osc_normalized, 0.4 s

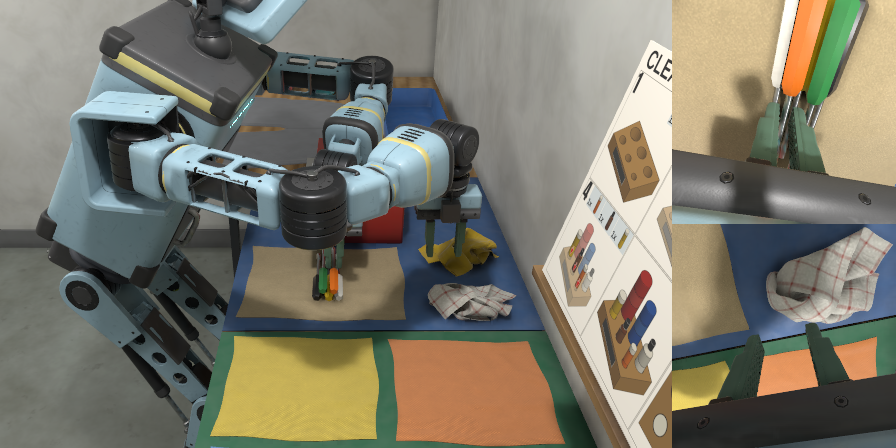R 576 -145 134, 1 -2 -100, 99 15 1, 41. L 359 -56 33, -1 0 -100, -99 -13 1, 11. Base. Camera 529 -1213 769, -12 87 -48, 99 14 0

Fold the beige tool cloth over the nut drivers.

[0.000, 0.000, 0.000, 0.000, 0.000, 0.000, 0.26, -0.001, 0.000, 0.065, 0.000, 0.000, 0.000, 0.80, 0.000, 0.000, 0.000]
